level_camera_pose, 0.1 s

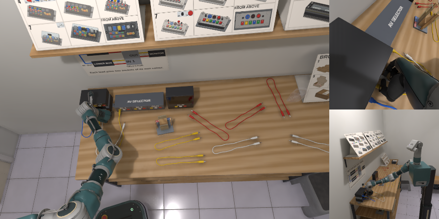R -508 1253 548, -40 90 19, 91 41 2, 0, tips 18 35 106, 19 56 108, 7 45 63, -10 43 56, -22 42 51. Base. Camera 1276, -9 91 42, 100 10 0
R373813387460590519591541502000t500500500i500500500m500500500r500500500l500500500 B500500500

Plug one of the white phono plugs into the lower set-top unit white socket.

R373813388460589520591541502000t502516491i503485491r499500501
